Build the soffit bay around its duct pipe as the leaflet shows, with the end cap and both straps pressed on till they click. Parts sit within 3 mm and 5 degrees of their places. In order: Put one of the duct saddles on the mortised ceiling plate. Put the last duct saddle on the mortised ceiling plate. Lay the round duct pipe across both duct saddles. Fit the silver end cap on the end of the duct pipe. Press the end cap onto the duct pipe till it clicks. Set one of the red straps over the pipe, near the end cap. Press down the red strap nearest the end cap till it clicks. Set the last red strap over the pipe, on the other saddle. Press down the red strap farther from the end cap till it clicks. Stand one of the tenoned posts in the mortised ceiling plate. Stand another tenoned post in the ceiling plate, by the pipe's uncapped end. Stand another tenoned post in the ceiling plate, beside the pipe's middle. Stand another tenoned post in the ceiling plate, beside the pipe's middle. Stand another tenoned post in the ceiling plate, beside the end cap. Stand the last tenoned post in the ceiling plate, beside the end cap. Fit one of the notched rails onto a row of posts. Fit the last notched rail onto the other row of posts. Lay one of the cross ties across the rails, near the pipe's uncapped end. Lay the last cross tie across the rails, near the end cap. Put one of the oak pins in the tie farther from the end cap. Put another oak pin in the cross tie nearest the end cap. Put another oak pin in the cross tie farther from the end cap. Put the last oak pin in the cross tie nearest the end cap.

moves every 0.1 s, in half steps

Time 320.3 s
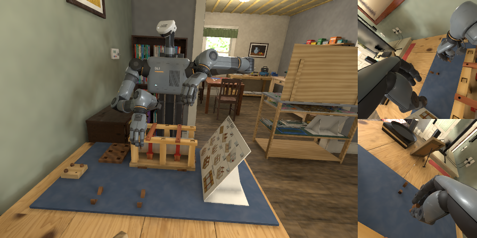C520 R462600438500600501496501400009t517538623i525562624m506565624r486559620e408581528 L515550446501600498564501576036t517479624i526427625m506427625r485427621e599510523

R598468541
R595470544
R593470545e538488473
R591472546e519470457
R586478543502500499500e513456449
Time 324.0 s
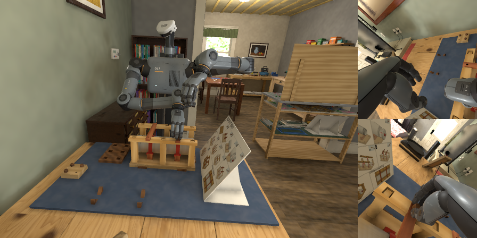C520 R504600458498600492496492400010t517537623i525562625m506565624r486559620e421573514 L515550446501600498564501576036t517479624i526427625m506427625r485427621e599510523

Rt500499500m500501500r500502500
Rt500498500i500502500m500502500r500503500
Rt500497500i500502500m500502500r500503500
Rt500491501i501506500m500506500r499507500
Rt500484501i501508500m500508500r499510500
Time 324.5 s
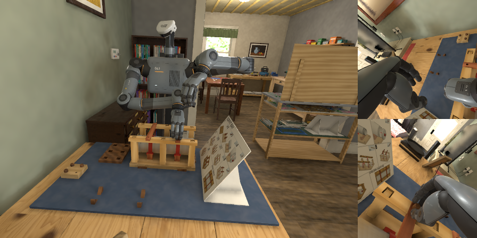C520 R504600458498600492496492400016t517535623i525566625m506569624r486563620e421573514 L515550446501600498564501576036t517479624i526427625m506427625r485427621e599510523

Rt500483501i500505500m500505500
Rt500484500m500501500
R500502500t500487500m500498500
R501488502m500497500
R498468501t500493501
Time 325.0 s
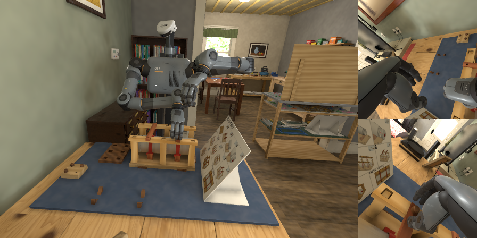C520 R504599458498600492496492400039t517516623i526571625m506572624r485571621e421573514 L515550446501600498564501576036t517479624i526427625m506427625r485427621e599510523

R489440496498502501500t500502501e497480484
R473430488500504500500t500507500
R441458475502506499500t500508500
R412494462502510499500
R398516455502512499500
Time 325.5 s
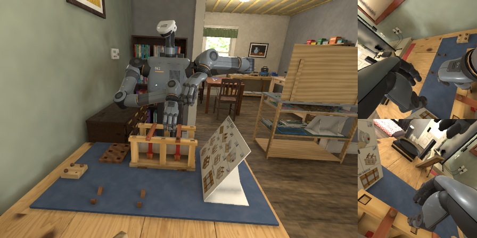C520 R493588453498600493491493401033t517522623i526571625m506571624r485571621e415570513 L515550446501600498564501576036t517479624i526427625m506427625r485427621e599510523

R397524453502512499500e434500520
R400530456502512499500e437498521
R401532458502512499500e443498525
R402532459502512499500
R400532460500512500500
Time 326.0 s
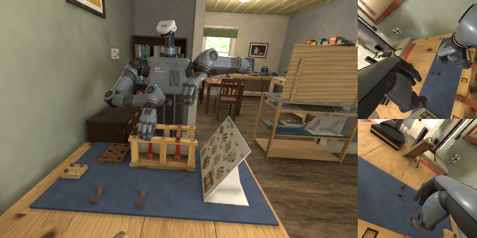C520 R465596441499600495480495402032t517523623i526571625m506571624r485571621e398570519 L515550446501600498564501576036t517479624i526427625m506427625r485427621e599510523

R397534464500510500500
R397534468502512499500
R396532471502512499500e455490528
R396532475502512499500e457488527
R394532481502512499500e461492530
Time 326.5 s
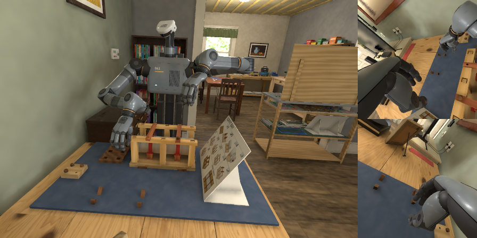C520 R438605432499600497470497405032t517523623i526571625m506571624r485571621e387568527 L515550446501600498564501576036t517479624i526427625m506427625r485427621e599510523

R393532483500512500500e465494530
R394532487500512500500e467492529
R393532489502512499500e471490528
R393534494502512499500e471490528
R394532498502512499500
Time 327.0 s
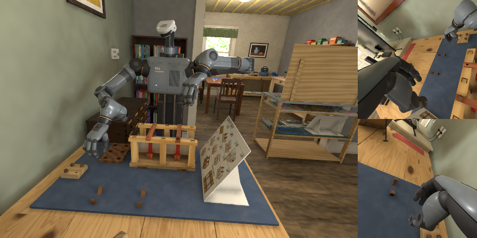C520 R409614429499600499460498409032t517523623i526571625m506571624r485571621e378566534 L515550446501600498564501576036t517479624i526427625m506427625r485427621e599510523

R395532499502510499500
R398532500500510500500
R402534501500510500500
R407534501500510500500
R413536500502510499500
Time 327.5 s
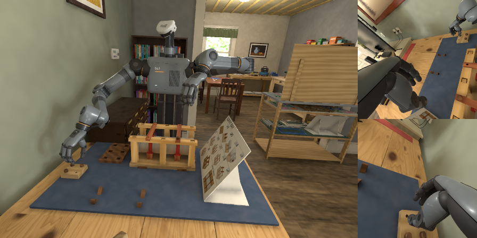C520 R382623429500600500451500413032t517523623i526571625m506571624r485571621e374565539 L515550446501600498564501576036t517479624i526427625m506427625r485427621e599510523

R422538501502510499500e496494500
R445532500
R465528500498504501500
R485518500
hold
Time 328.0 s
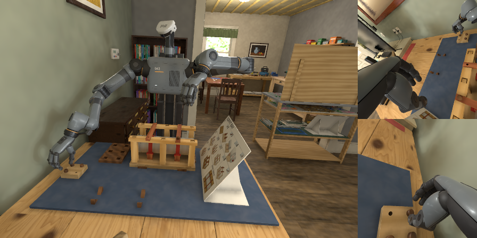C520 R368631429501600500447501415032t517523623i526571625m506571624r485571621e374565539 L514550446501600498564501576036t517479624i526427625m506427625r485427621e599510523

hold
hold
R499508503
R499518503503500501500
R499524503
